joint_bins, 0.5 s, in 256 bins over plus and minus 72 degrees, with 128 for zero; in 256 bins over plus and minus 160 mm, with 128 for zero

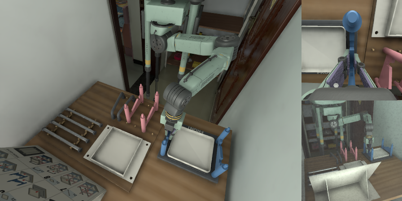R joints -74 103 92 102 -102 -86 -25, 694 190 78, 0 0 -100, -6 -100 0, 9. Torso joints 607. Base. Camera 1006 214 643, -62 -23 -75, -34 94 0

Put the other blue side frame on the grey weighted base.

128 128 128 128 128 128 128 47 128 128 128 128
